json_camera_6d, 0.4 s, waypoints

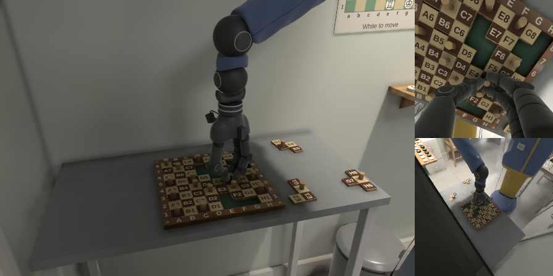R 58 96 859, 2 89 45, 79 -28 54, 1, tips 0 -12 176, 15 14 178, -15 11 178. Camera 514, -2 -89 -45
{"arm": {"position": [0.058, 0.096, 0.859], "rotation": [-0.611, -0.346, 0.712, 0.791, -0.285, 0.541], "gripper": 0.001, "thumb": [0.000, -0.012, 0.176], "index": [0.015, 0.014, 0.178], "middle": [-0.015, 0.011, 0.178]}}

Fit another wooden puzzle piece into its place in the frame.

{"arm": {"position": [0.059, 0.098, 0.860], "rotation": [-0.611, -0.347, 0.712, 0.791, -0.285, 0.541], "gripper": 0.000, "thumb": [0.000, -0.010, 0.176], "index": [0.015, 0.012, 0.178], "middle": [-0.015, 0.009, 0.178]}}
